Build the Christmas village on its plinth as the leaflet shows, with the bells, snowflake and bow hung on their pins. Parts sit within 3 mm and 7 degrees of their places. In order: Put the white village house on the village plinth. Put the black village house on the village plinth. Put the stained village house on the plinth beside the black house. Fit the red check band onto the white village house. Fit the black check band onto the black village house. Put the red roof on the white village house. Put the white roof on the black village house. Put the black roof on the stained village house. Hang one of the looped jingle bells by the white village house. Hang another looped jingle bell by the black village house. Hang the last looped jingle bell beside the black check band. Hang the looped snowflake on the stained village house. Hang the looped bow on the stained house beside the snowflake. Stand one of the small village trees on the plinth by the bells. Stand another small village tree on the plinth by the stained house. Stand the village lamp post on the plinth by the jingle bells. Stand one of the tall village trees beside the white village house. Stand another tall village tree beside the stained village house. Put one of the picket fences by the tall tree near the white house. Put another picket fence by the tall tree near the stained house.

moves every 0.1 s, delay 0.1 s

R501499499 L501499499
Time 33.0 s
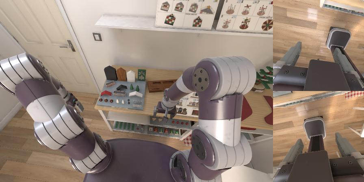C553 R542663322500600499599500488094e547544291 L400661333501600500599499487094e428550299 E507552

R501497499 L501496499
R501491499e500492500 L501491499e500492500
R501487498e500486501 L501486498e500486500
R501487498e500487502 L501487498e499486501
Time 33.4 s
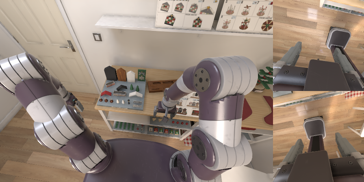C553 R542663322500600499599500488094e547544290 L400661333501600500599499487094e429550299 E507552

L501493498
hold
hold
hold
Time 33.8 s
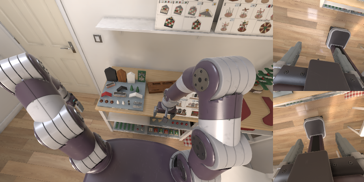C553 R542663322500600499599500488094e547544291 L400661333501600500599499487094e428550299 E507552

R501499499
hold
B501499505
B503499513
B505498522
L501499500 B508497532
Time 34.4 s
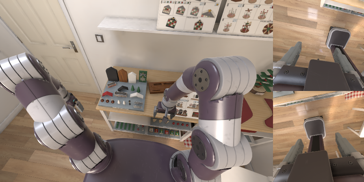C552 R542663322500600499599500488094e547543291 L400661333501600500599499487094e429550300 E507552

B510495541
B512495549
B513494557
B515494564
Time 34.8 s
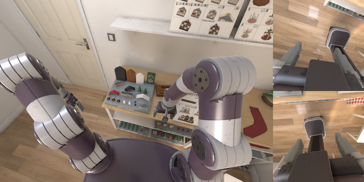C553 R542663322500600499599500488094e547543289 L400661333501600500599499487094e429550300 E507552

B517493570
B518493575
B519492580
B520492583
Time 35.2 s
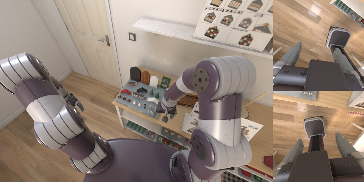C553 R542663322500600499599500488094e547543289 L400661333501600500599499487094e429550301 E507552

B520492584
B520492585
B520492585
B520492584
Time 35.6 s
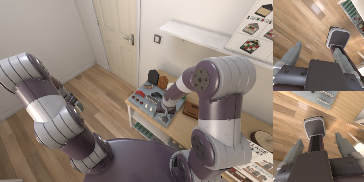C553 R542663322500600499599500488094e547543288 L400661333501600500599499487094e429550301 E507552

B520493581
B519493578
B518493573
B516493567
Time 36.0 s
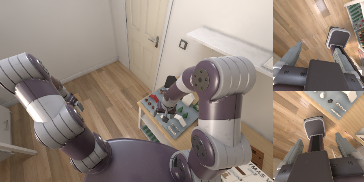C553 R542663322500600499599500488094e547543289 L400661333501600500599499487094e429550300 E507552

B514494561
B512495554
B511495545
B509496537
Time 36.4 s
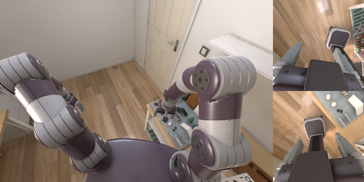C553 R542663322500600499599500488094e547543289 L400661333501600500599499487094e429550300 E507552

B507497528
B504498518
B502499509
B501498508
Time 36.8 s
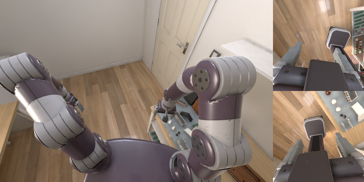C553 R542663322500600499599500488094e547543290 L400661333501600500599499487094e428549299 E507552

B502494518
B503489533
B505485548
B507481560
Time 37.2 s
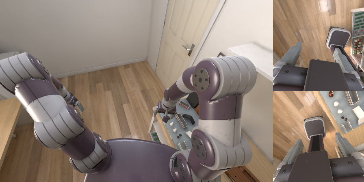C553 R543663322500600499599500488094e548543290 L401661333501600500599499487094e429549301 E507552

B509478568
B509477573
B509477574
B509478572
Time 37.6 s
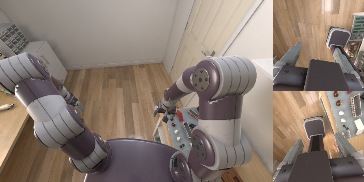C553 R542663322500600499599500488094e547543289 L400661333501600500599499487094e428549301 E507552

B508479566
B506482556
B505486543
B503492528
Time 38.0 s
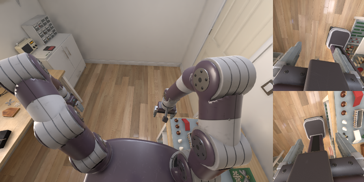C553 R542663322500600499599500488094e546543290 L400661333501600500599499488094e428550300 E507552

B501496512
hold
hold
hold
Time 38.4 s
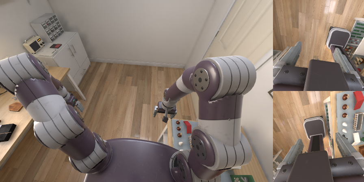C553 R542663322500600499599500488094e547543291 L400661333501600500599499487094e428550299 E507552

hold
E498500
E486501
E463503
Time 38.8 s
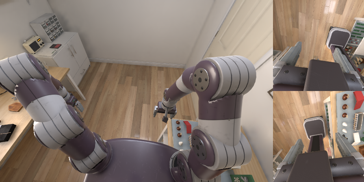C553 R542663322500600499599500489094e546543291 L400661333501600500599499488094e428550299 E507552

E432505
E400507
E373509
E352511
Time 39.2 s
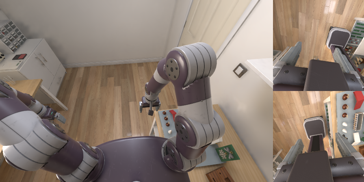C554 R514663330501600499598500517094e527543302 L375661300501600500599499517094e411549276 E491554

E339512
E336513
E341512
E356511
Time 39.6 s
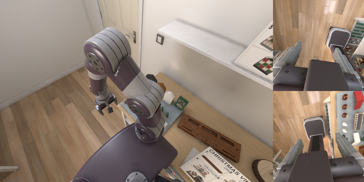C557 R450662318501600500567500574094e478542303 L358660208501600501567499574094e402548212 E453557

E379509
E409507
E443504
hold
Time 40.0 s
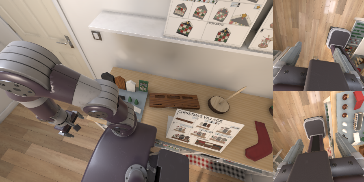C559 R414661283501600500523500597094e446541284 L387659143500600501524499597094e424547167 E424559

hold
hold
hold
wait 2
R508496515500500500460
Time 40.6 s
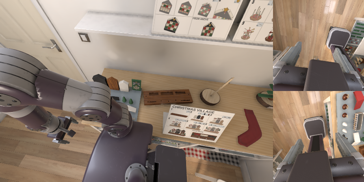C559 R411661277501600500516500599094e442541280 L393659136500600501517499599094e428547162 E420559

R515493530500500500460
R521491542500500500476
R524490549
R525489552
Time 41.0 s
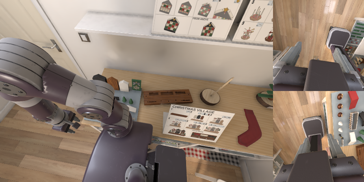C559 R416659287501600499516500599052e447539286 L393659136500600501517499599094e428547163 E420559

R525489552
R525490552
R526493552
R527497552
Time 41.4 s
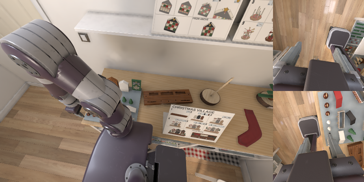C559 R425655308500600498516502599052e456536295 L393659136500600501517499599094e428547162 E420559

R527501552502500499500
R527507551
R527513550
R527519548
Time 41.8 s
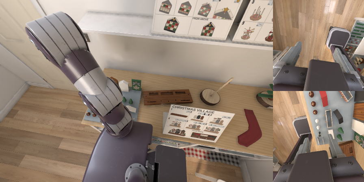C559 R435655329500600498516502599052e459537305 L393659136500600501517499599094e428547162 E420559

R527523546
R527526545
R527527543
R527528543
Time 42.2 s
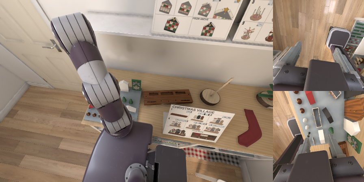C559 R445664348500600498516502599052e460544321 L393659136500600501517499599094e428547162 E420559

R526529543
R526529542
R526528542
R527528542
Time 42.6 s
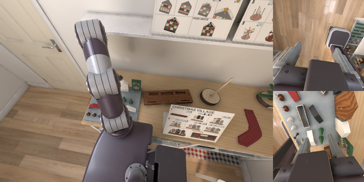C559 R456677365500600498516502599052e464556337 L393659136500600501517499599094e428547162 E420559

R527528542502499500500
R525528541
R523526538
R520521531
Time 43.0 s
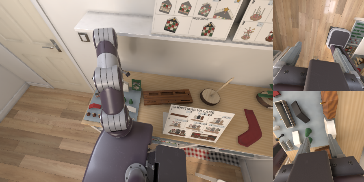C559 R466689382500600499515501599052e471569349 L393659136500600501517499599094e428547162 E420559

R515515523
R508507513
R503502504
hold
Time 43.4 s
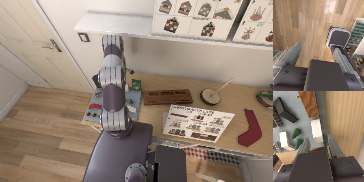C559 R472696392500600499515501599052e474579354 L393659136500600501517499599094e428547161 E420559

hold
hold
hold
R497506499
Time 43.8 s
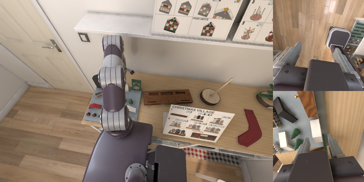C559 R472696392500600500515500599052e475579355 L393659136500600501517499599094e428547162 E420559

R495513498499500500500
R495518497
R497519498
R499519499
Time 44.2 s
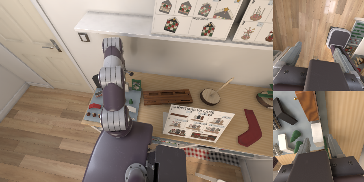C559 R470702391500600499515501599052e473583356 L393659136500600501517499599094e428547162 E420559

R501518499
R501516500
R501513499
R500508499
